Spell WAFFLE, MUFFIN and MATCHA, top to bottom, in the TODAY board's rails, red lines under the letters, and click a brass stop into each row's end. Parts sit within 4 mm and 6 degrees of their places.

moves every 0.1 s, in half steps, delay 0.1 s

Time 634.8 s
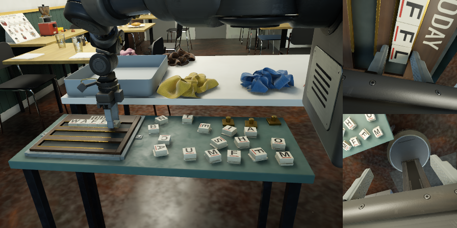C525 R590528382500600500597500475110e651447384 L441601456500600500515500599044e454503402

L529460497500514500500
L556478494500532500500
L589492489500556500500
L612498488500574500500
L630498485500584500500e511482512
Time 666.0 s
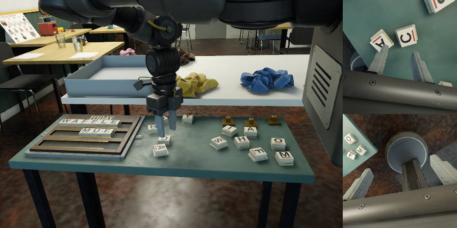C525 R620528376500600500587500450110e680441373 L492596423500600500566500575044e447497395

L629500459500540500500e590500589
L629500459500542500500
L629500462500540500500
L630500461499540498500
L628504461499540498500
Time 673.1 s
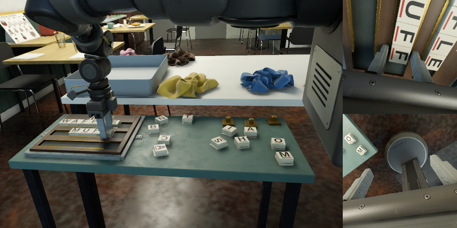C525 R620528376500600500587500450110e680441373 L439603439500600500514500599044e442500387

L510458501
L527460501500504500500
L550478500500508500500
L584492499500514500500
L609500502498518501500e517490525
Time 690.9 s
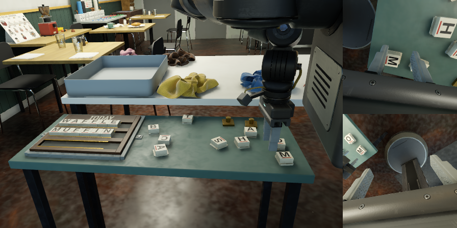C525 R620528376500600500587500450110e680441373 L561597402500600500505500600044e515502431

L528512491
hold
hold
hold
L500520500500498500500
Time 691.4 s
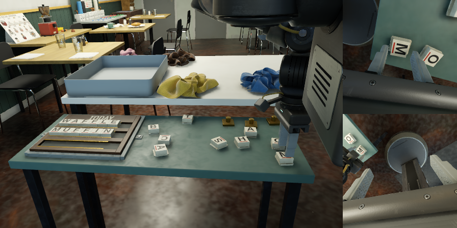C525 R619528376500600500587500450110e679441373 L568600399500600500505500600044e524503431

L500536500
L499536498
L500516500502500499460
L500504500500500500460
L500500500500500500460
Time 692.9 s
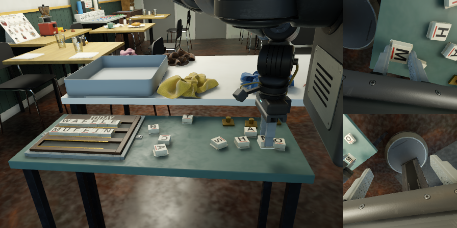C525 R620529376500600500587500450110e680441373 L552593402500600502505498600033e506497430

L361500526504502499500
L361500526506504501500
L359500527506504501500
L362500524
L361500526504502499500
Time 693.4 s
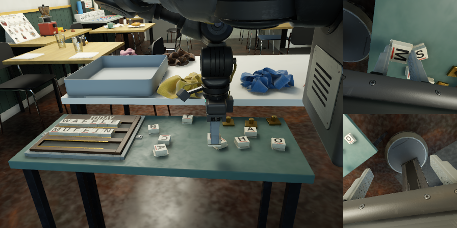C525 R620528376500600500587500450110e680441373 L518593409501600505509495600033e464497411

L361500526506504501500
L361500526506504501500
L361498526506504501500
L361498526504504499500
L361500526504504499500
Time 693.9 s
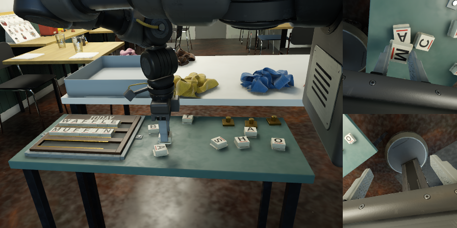C525 R619528376500600500587500450110e680441373 L484593415501600508511492599033e437498380

L365504525506504501500
L371508523
L395512519504502502500
L422516516503502501500
L458512509
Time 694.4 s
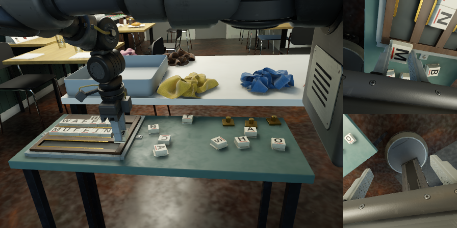C525 R619528376500600500587500450110e680441373 L451595421502599512514488598033e430499361

hold
L500500500
hold
hold
hold
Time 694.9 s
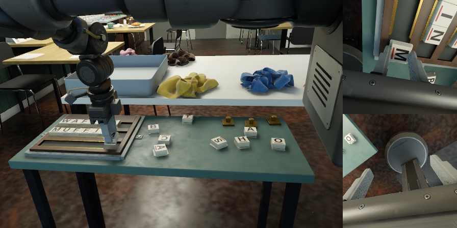C525 R620528376500600500587500450110e680441373 L447596422502599512514488598033e430499361

L500512500
L500522500
L502522499
L501514497
L499508496
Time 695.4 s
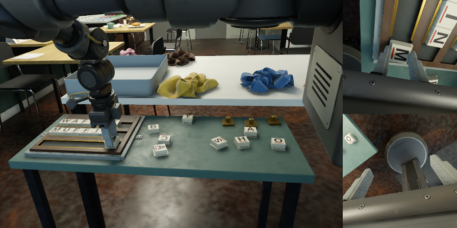C525 R619528376500600500587500450110e680441373 L447600422502599512514488598033e431500363

L498506494498500501500
L499506496489500502500
L502510499482500502500
L501510502481500503500
L495508503487500502500
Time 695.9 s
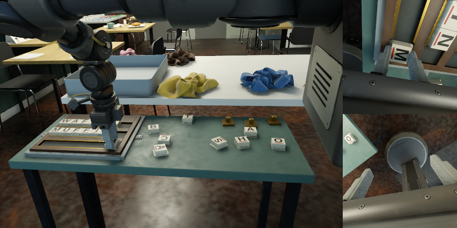C525 R620528376500600500587500450110e680441373 L447602421501600505514495599033e432500367

L477504506
L458502506498500501500
L450502507
L451502509
L468502507
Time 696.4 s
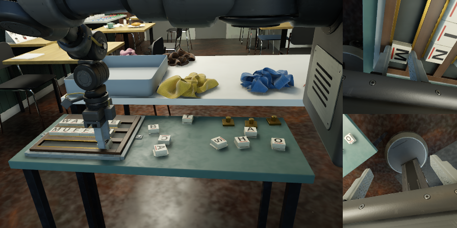C525 R620528375500600500587500450110e680441373 L439602422500600500514500599033e434500372

hold
hold
L498502501
hold
L498502501500500500511
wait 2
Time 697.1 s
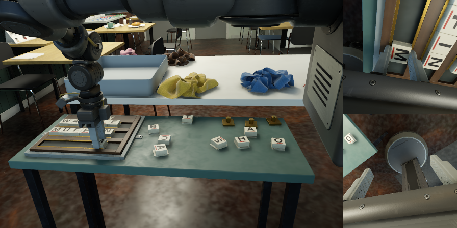C525 R620528375500600500587500450110e680441373 L437602423500600500514500599036e434500372

hold
hold
hold
L503486501
L504464499
L518456498500510500500
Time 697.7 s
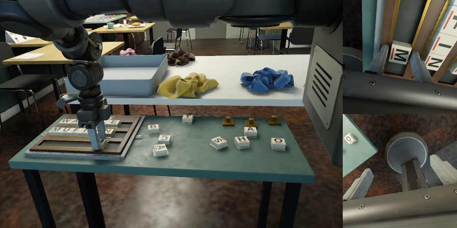C525 R620528376500600500587500450110e680441373 L437602423500600500514500599044e434500372

L536470493500526500500
L565486490500548500500
L591496485500570500500
L610500484500586500500
L618500482500592500500
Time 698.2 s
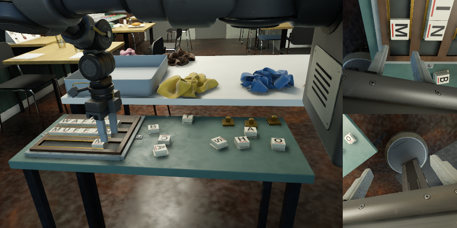C525 R619528376500600500587500450110e680441373 L448596421500600500542500591044e433499370

L622502481500594500500
L619506481500592500500e524498554
L606514482499582498500e528498560
L585522487499564498500
L554522491499542498500
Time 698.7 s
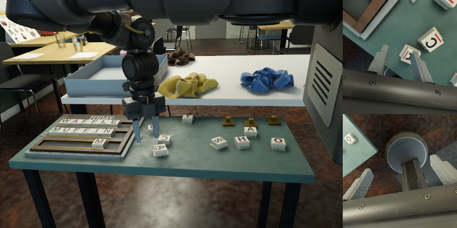C525 R620529376500600500587500450110e679441373 L479598417500600500595500530044e439499383

hold
hold
hold
hold
L501520502
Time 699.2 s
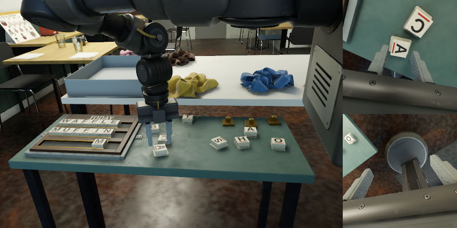C525 R619528376500600500587500450110e680441373 L483600416500600500598500517044e441500385

L500536500500498500500
L499534498
L500516500500498500460
L500504500500500500460
L500500500500500500460
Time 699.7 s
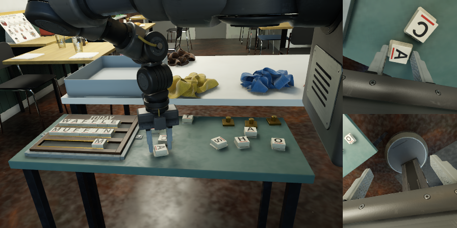C525 R619528376500600500587500450110e680441373 L483605416500600500598500518043e442502387

L500500500500500500490
L500496500500500500490
L497470499501500502490
L491444501502496499500
L473436503501476497500
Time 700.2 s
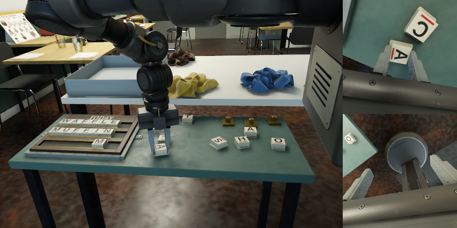C525 R619528376500600500587500450110e680441373 L483604416500600500598500518033e441501386

L451448506499452496500
L420470513503420493500
L394490518506396491500
L381504519509382492500
L382508518508384494500
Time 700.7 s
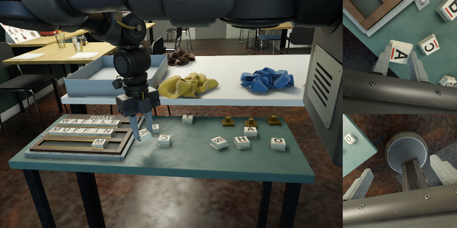C525 R620528376500600500587500450110e680441373 L469593418504600503578495563033e434499371

L402512515508402497500
L427514513506428498500
L460512508506460501500
hold
hold
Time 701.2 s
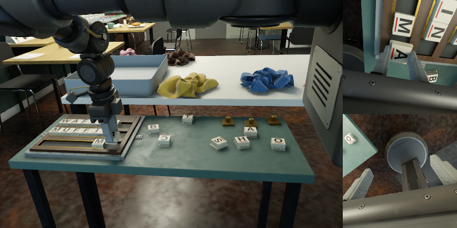C525 R620528376500600500587500450110e680441373 L447596422502599512515488598033e430499362

L503498501500500500500
hold
hold
L500512500
L500524500
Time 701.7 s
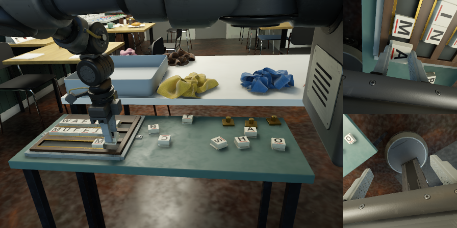C525 R620528376500600500587500450110e680441373 L447596422502599512514488598033e430499362

L499524498
L499516498
L499506496
L500504493497500499500
L501506494489500502500
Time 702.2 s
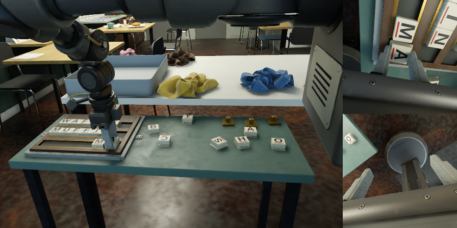C525 R619528376500600500587500450110e680441373 L447601422502599512514488598033e431499363

L502510499482500502500
L499512503482500502500
L495508503487500502500
L477502506
L461502507498500501500
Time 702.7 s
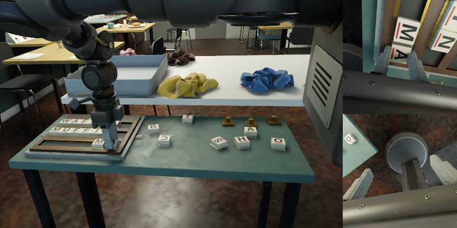C525 R620528376500600500587500450110e680441373 L446602422500600500515500599033e434500372

L450502507
L452500508
L467500505
hold
hold
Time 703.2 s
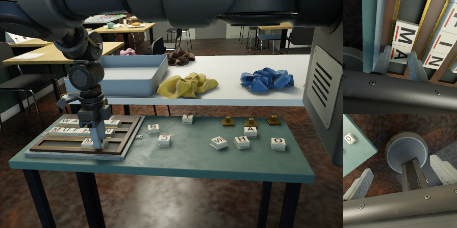C525 R619528376500600500587500450110e680441373 L437602423500600500514500599033e434500371

hold
hold
L500502500500500500511
hold
hold
hold
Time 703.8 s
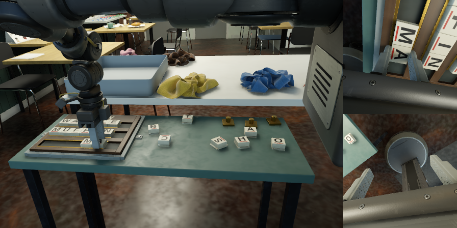C525 R620528376500600500587500450110e680441373 L436602423500600500514500599040e434500371

hold
hold
L503486501
L504464502
L517456511
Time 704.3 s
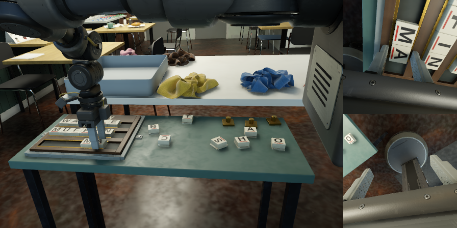C525 R620528376500600500587500450110e680441373 L437601423500600500514500599044e434500371

L536468522
L564486539500502500500
L591496557500504500500
L610500568
L618500573
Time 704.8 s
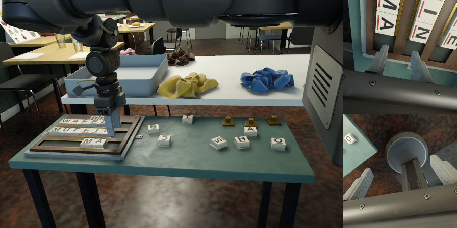C525 R619528376500600500587500450110e679441373 L450596432500600500516500599044e436500377

L622500575500502500500
L623500572500504500500e569504596
L621500573500504500500e578500595
L622498575500504500500
L621500573
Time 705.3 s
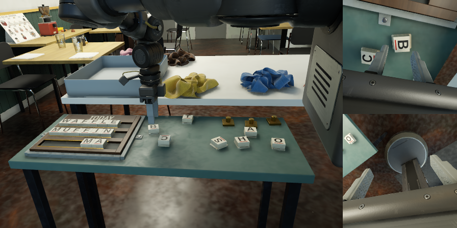C525 R619528376500600500587500450110e679441373 L480596450500600500518500598044e451501400

L616506569500504500500
L604514563
L581520549
L553520532
L524512515
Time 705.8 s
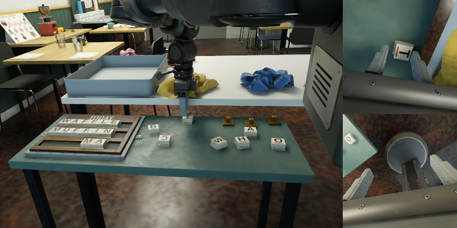C525 R620528376500600500587500450110e680441373 L505599465500600500520500598044e474504418

hold
hold
hold
hold
L500518500
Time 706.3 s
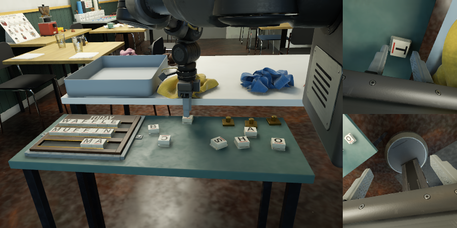C525 R619528376500600500587500450110e680441373 L507600466500600500520500598044e477505419

L500536500
L499536498
L500518500500502500460
L500504500500500500460
L501500497500500500460
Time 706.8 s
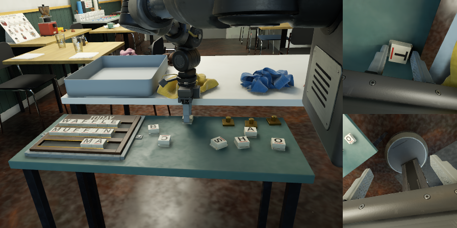C525 R619528376500600500587500450110e680441373 L507605466500600500521500598044e479509420

L499498498500500500462
hold
L500500500
L500496500
L499470498
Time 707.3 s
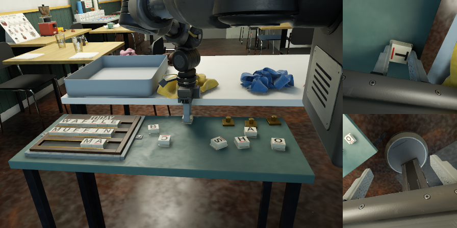C525 R620528376500600500587500450110e680441373 L507605466500600500521500598033e479509420

L494444494
L479436483502500499500
L459446467502498499500
L431470450503498498500e420474452
L413488438504498499500
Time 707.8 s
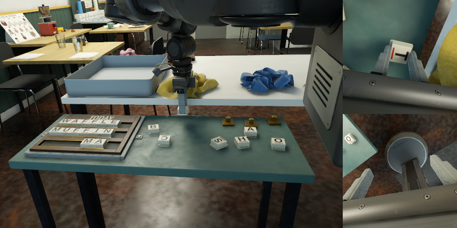C525 R620528376500600500587500450110e680441373 L501594462500600501520499598033e471503416

L402500426504498499500
L398500424506496498500
L398500424506496498500
L398500424506496498500
L398500424
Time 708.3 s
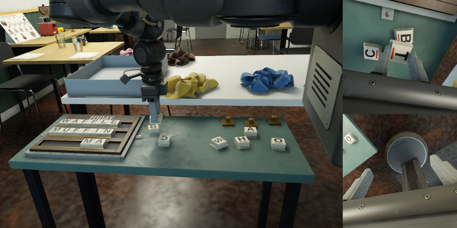C525 R619528376500600500587500450110e680441373 L477593444501600507518493598033e448500396

L398500424504498499500
L401502427504496499500
L405506429506496498500
L421514440504498499500
L441518455504498499500
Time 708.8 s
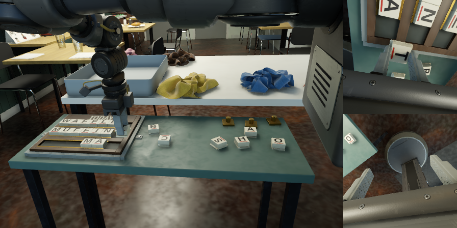C525 R619528376500600500587500450110e680441373 L453594426502599511515489598033e433499370

L468512478
hold
L500500500
hold
hold
